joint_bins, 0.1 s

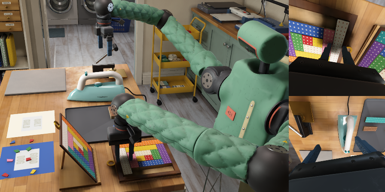R joints 8 107 17 113 -64 105 -152, 527 -568 1135, 0 0 -100, 0 100 0, 110. L joints 110 31 -101 110 106 -84 -28, 682 7 938, 0 -1 -100, 97 -25 0, 35. Torso joints 477. Camera 1068 863 1669, -42 -78 -46, -89 46 3

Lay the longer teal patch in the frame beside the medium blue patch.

128 128 128 128 128 128 128 255 128 128 128 128 128 127 128 101 128
